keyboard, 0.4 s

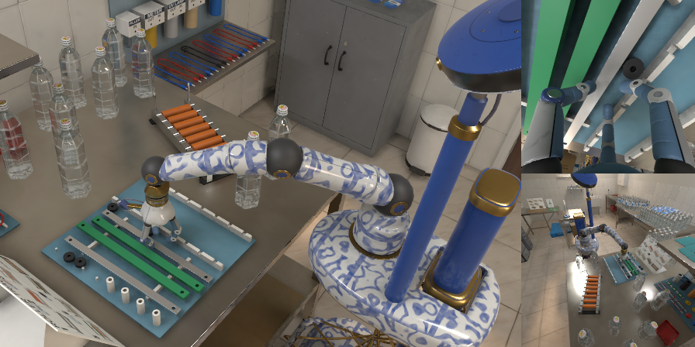R -182 1161 1021, 0 100 0, 57 0 82, 39, tips 0 -29 147, 24 14 146, -24 14 147. Base. Camera 1200, 6 66 75, 100 -9 0

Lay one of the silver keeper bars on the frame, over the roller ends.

> a1 f1 s2 x1 thumb 0 1 0
